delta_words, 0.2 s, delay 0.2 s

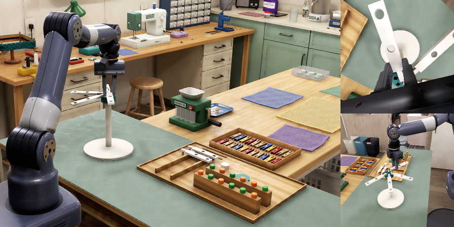R -206 607 1838, 0 100 0, -98 0 -18, 22. Base. Camera 869, 1 35 94, 100 -4 0

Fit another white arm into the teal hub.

R down 10 close 22 B500500500
